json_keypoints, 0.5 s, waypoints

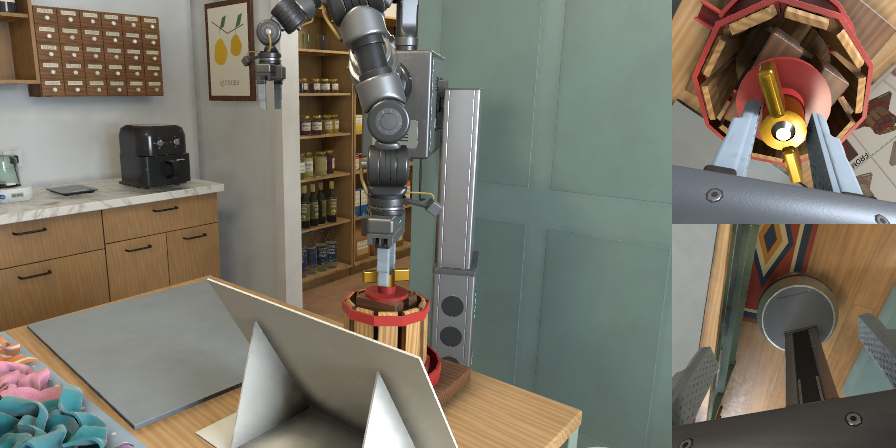R 448 -11 521, 0 0 -100, 0 -100 0, 110. L -32 631 226, 0 0 -100, 4 100 0, 37. Base. Camera -219 1647 563, 26 -94 -22, -96 -27 0
{"right": {"points": [447.3, -10.7, 641.3, 447.7, 54.4, 521.3, 447.8, -75.6, 521.2]}, "left": {"points": [-31.9, 630.4, 345.6, -31.0, 658.8, 225.6, -33.1, 602.2, 225.6]}, "base": [0.0, 0.0, 0.000]}

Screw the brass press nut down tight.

{"right": {"points": [447.4, -9.8, 641.3, 447.7, 55.3, 521.4, 447.8, -74.7, 521.3]}, "left": {"points": [-31.4, 631.0, 344.9, -30.4, 665.0, 224.8, -33.4, 596.8, 224.9]}}
